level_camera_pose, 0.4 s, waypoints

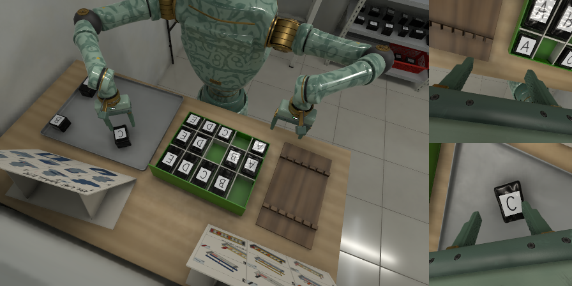R -316 778 507, 5 98 -17, -97 1 -25, 70. L 281 700 450, 1 100 0, -93 0 37, 89. Base. Camera 880, 4 87 49, 100 -4 0
R421695377505598483403501475070 L570675363501600500407500537089 B500500500

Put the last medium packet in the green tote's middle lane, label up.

R416694375506598481405500470070
